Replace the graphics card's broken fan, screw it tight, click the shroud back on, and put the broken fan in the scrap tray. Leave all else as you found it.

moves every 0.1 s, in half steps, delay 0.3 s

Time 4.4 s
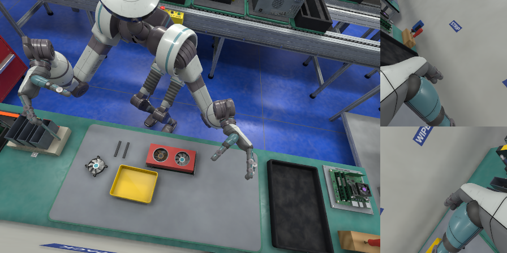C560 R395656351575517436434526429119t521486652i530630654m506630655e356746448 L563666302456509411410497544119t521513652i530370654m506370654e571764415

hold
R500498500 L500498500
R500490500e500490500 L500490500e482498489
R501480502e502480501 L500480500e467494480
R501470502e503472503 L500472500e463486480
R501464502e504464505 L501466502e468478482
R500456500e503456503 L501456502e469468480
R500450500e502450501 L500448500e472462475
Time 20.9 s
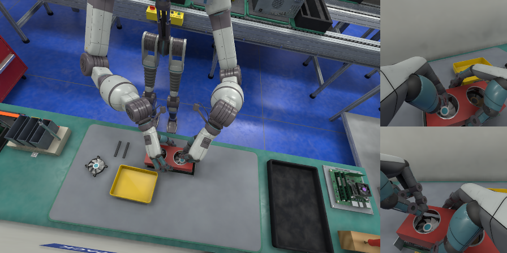C560 R506700323564576490485499401087t522505654i530612655m506612654e402692439 L521688321454589507514499599000t520446652i525434655m508444578e586692438

R536496404 L550486494505500532500t505472486i507532484m500499497
R540506396 L538490495505500524500t504479490i506525489
R538508395e559454424 L524494497503500518500t503486494i504518493m500499497
R537510398e558452429 L510498499t502494496i503510496m500499497
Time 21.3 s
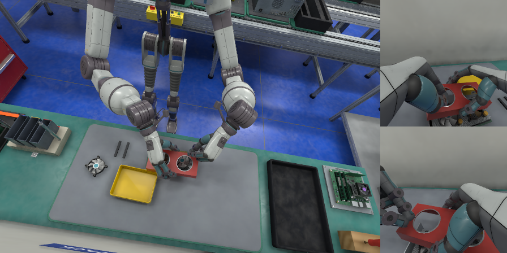C560 R512695309564576490486499401087t522505654i530612655m505612654e409686427 L531680320436576510514500599000t520446652i525434655m508444577e588692440

R533516407 Lt501501499i502502500
R526536434 Lt500503499i499499500m500501502
R515550460 Lm500502506
R506556484 L501502502m500502508
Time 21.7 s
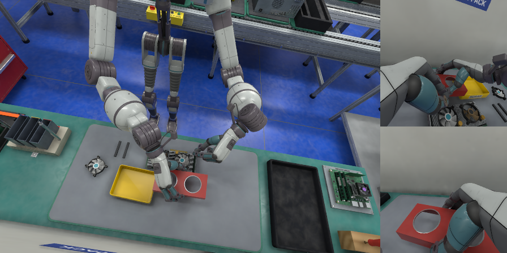C560 R519697288564576491486500401087t522505654i530612655m505612654e422676412 L534679319430571510514500599000t521449651i527434655m508443574e588692441

R501552498 Lm500501507
R499548502 Lm500501505
R499542502
R498526501 Lm500500502
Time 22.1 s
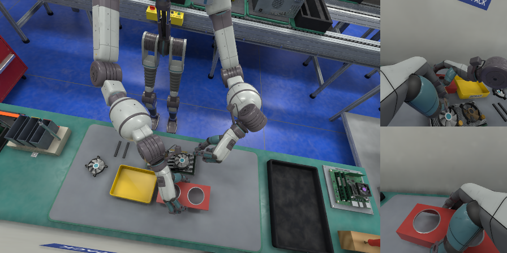C560 R522706282564576490486499401087t522505654i530612655m505612654e427675410 L534679319430571510514500599000t520453651i527437655m508445581e588692441

R498514501
hold
R500514500502500499500
hold
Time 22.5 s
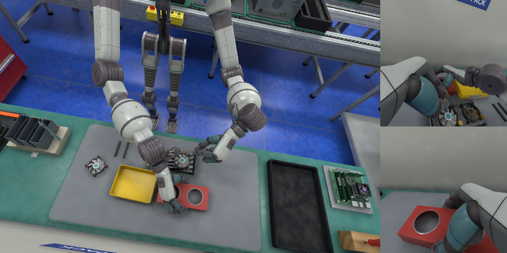C560 R522710282564576490486498401087t523505654i530612655m506612654e428676411 L534679320430571510514500599000t520453651i527437655m508445585e588692441

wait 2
Rt501545494i498472499m501485499
L499500496i500497501
hold
L499502496
Lt501491498i501506498m500500501
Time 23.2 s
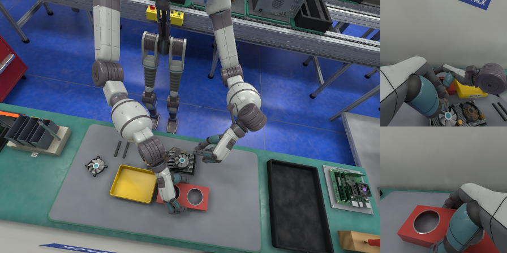C560 R522710282564577490486498401087t523505654i530612655m506612654e428676411 L534679320430571510514499599000t520453651i527437655m508445585e588692441

Lt503477491i504523489
Lt505464482i507536479m500500499
R500510500t500523499i499486500m500492500 Lt505472487i508527485m500500496
R500506500t500501500i500499500m500499500 Lt504481491i505520490
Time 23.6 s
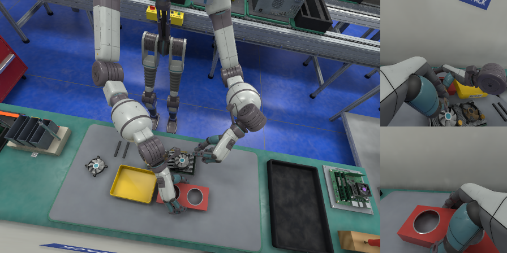C560 R522710282564577490486498401087t523505654i530612655m507612654e428676411 L534680320430571510514499599000t521450651i527435655m508445585e587692441

R500504500t500499500i500501500m500501500 Lt504489495i505513495m500500496
Lt503497497i504506498m500500497
Rt500501500i500501500m500501500 Lt502504500i503499501m500500497
Rt500501500i500501500m500501500 Lt499515502i497492503m500501510
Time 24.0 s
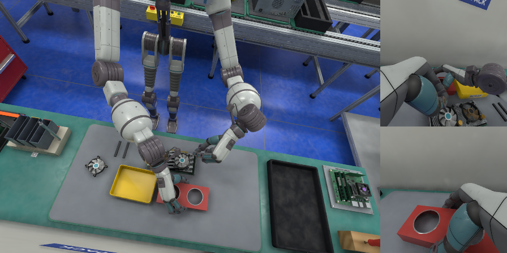C560 R522710282563577490486499401090t523503653i530613655m507613654e428676411 L534680319430571510514499599000t518446649i525435654m508445582e588692441

R500492500t500496500i500505500m500505500 Lt499512502i497493502m500501514
R500474500t499491500i499510500m500510500 Lt500510502i498497501m500500512
R499452502t498488499i499508500m499512500e485490492 Li499502500
R494438508i500507499m499508500e479488492 Lt501503501i499503499
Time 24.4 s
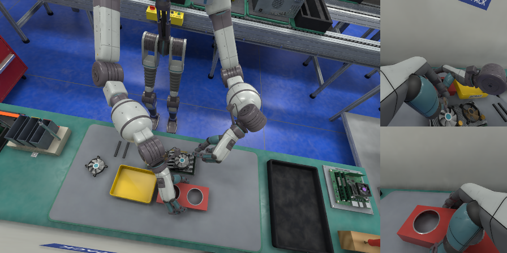C560 R522710282564576490486499401093t523502653i530615655m507615654e428676411 L534679319430571510514500599000t520455650i528431656m509446584e588692441

R489440514t499496500i500503500e476494497 Lt501501501i499503499
R485456521i500502500 L500502500t502498500i501508498
R487480520 Lt503481494i503521491m500500497
R493492510 Lt505466487i507534482m500501496
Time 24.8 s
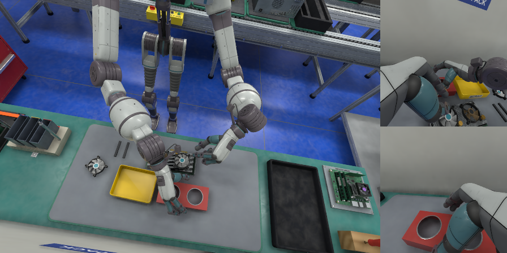C560 R521700283564576490485499401116t522490653i530625654m506626654e424675410 L534679319430571510514500599001t520462651i526434656m508446593e588692440

Lt505465484i507532479
Lt504471487i506524485m500500496
Lt504478491i505517490m500500496
Lt503487495i504511494m500500496
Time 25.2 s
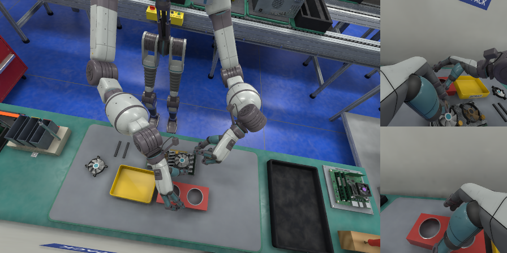C560 R519695287564576490485499401116t521490653i530626655m506626654e422676411 L534679319430571510514500599000t520457651i527445652m508446590e588692440

R501500502 Lt502495498i503505498m500500496
R501500504 Lt501503501i500498501m500500496
Lt500510503i493489504m500500496
Lt500509502m500499497
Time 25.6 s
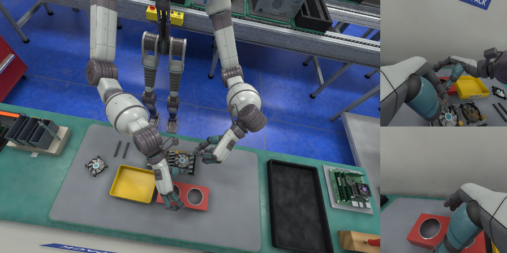C560 R519696286564576490486499401116t521490653i530626655m506626654e422676411 L534679319430571510514499599000t520453649i532443652m509446585e588692440

Lt501499500i499502499m500499500
Lt503479493i503523490m500499502
Lt505464485i506537479m500500501
Lt505467484i508532480m500499499
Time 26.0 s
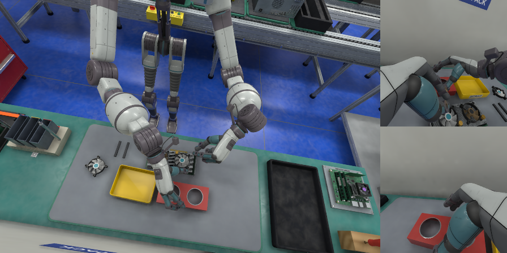C560 R519695287564576490486499401116t521490653i530626655m506626654e422676412 L534679319430571510514499599000t520461651i528435655m509446580e588692440

Ri499500500m500497500 Lt505469485i508530481m500499498
Rt500499500i497501499m500478496 Li508529481m500499498
Rt500498500i494502499m501445478 Lt506472485i509528482m500500498
Rt500497499i493503498m502435450 Li509528482
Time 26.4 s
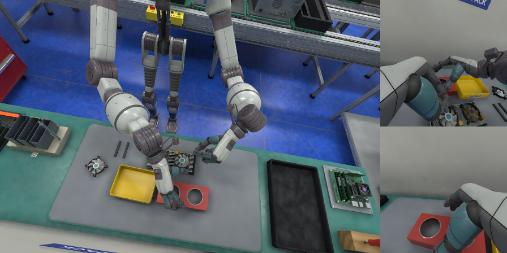C560 R519695287564576490486499401116t521490653i530626655m506626654e422676412 L534679319430571510514499599000t519454649i526443652m509445581e588692440

Ri495505498m503453446 Lt506474485i509527482
Rm502481462 Lt505474486
Lt505475486i509526483
Rm500499495 Li509525484
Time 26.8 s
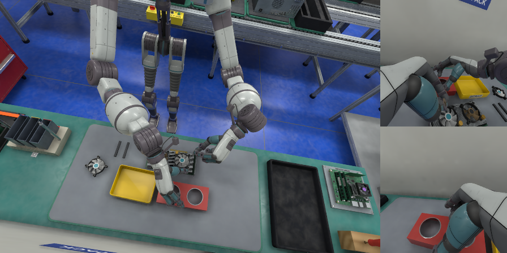C560 R519695287564576490486499401085t521487652i522626654m507558609e422676412 L534679319430571510514499599000t519453648i526442652m509444579e588692440

hold
Lt504479490i508521488m500499497
Lt503486494i506516492
Re490492495 Lt502492497i505509496m500499497
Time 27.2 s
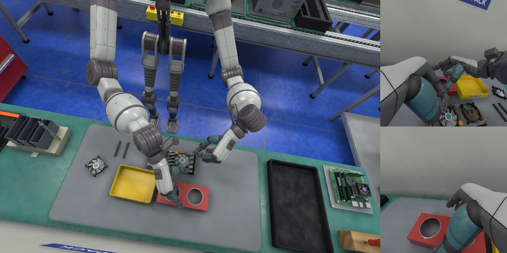C560 R519696287564576490486499401085t521486652i522629653m508554593e422676412 L534680319430571510514499599000t519453647i526443651m509444579e588692440

R500498500e467476480 Lt502498500i504503500m500499497
Re449458469 Lt501504502i502496503m500499497
Re444448464 Lt500512504i496488505m500499499
Re446444464 Lm500501504
Re451440462 Lt501495499i500506497m500502507
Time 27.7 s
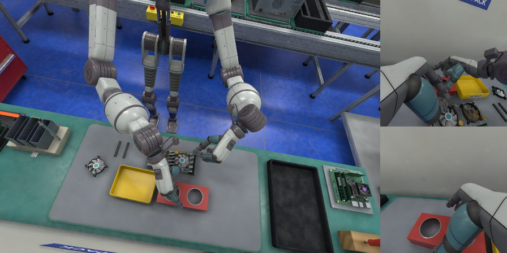C560 R519695287564576490486499401085t521486652i522629653m508554593e416672408 L534679319430571510514499599000t519453647i532443652m509443575e588692440

Re456438463 Lt504474491i504527486m500502507
R499496498e462434463 Lt506461484i506539477
R498498499500500500500e467432464 Lt505471487i506528483m500500499
Re471432467 Lt505479491i507520489m500500497
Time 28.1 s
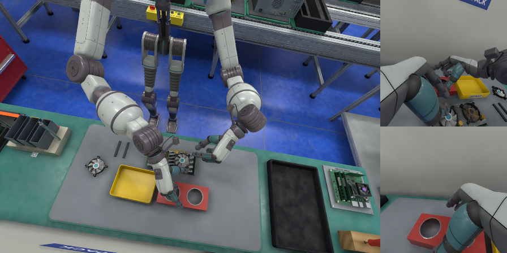C560 R519695287564576490485499401085t521486652i522629653m508554593e406660401 L534680319430571510514499599000t520455648i528442652m509445580e588692440

Re476430467 Lt505487495i505514493
Re482428466 Lt503494497i504507497m500499497
Re486428467 Lt503501500i504500501m500499497
R499500498e491428469 Lt502507502i503493503m500499497
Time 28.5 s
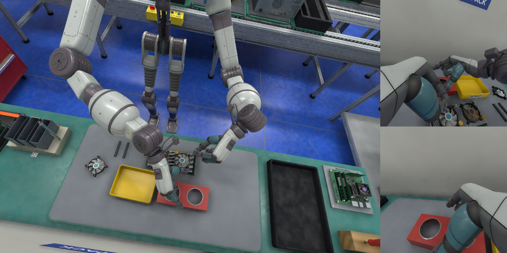C560 R519695287564576490485499401085t521486652i522629653m508554593e400646394 L534680319430571510514499599000t517453648i526443652m509445579e588692440

Re496426472 Lt500511503i498490504m500499499
R499496498e500426473 Lt500506502i498495502m500501504
Re505426474 Lt502485495i502516492m500502507
Re509428474 Lt505467487i506535481m500501505
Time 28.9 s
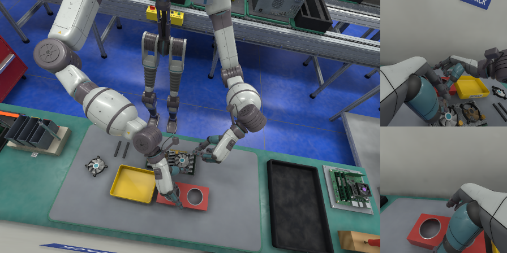C560 R519696287564576490485499401085t521486652i522629653m508554593e399632388 L534680319430571510514499599000t520457649i530439654m509444576e588692440

Re514430477 Lt506465485i503534479m500500501
Rt500505501i500499500e517432478 Lt505476490i499519489m500499497
R498498507501504502500t500509501i500496501e510446485 Lt507488495i502511494m500500499
R490496515504510505500t500512501i499493501e500466494 Lt505516504i500477506m500501506
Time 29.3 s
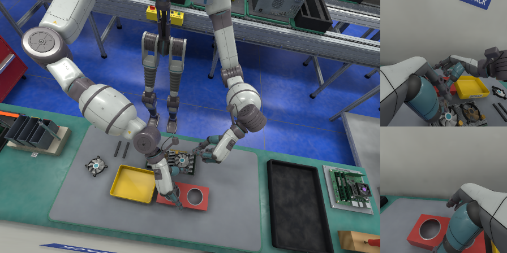C560 R519695287564576490485499401085t521486652i522629653m508554593e400618383 L534680319430571510514499599000t517450647i530446651m509445581e588692440

R483492528509518510500t500512500i499494500e491476498 Lt503542506i498451507m500501511
R477486536512526513500t500511500i500494499e491472498 Lt501545504i498447505m500499509
R476490547515530514500t500511500i500495498e497470497 Lt502534502i499460500m500500507
R475490549515532516500t500511500i500496498 Lt503516499i499483497m500500504
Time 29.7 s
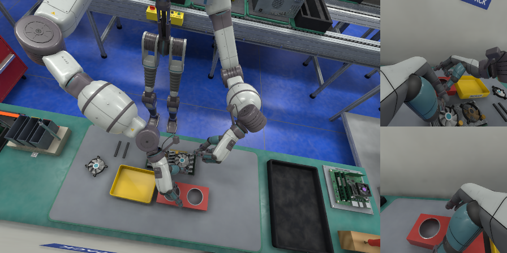C560 R518695289562578488480501402069t521497653i521619656m508554593e400610381 L534680319430571510514499599000t516454648i525436653m509446583e588692440

R477486549515534516500t500512500i500495499 Lt503505500i498495498
R475492549518534518500t500512500i500493500 Li499500499
R475494549518532518500t500511500i500490500e520472490 Lt501499501i499501500
R474492547518532518500t500509500i500490500e524472489 Li499501500
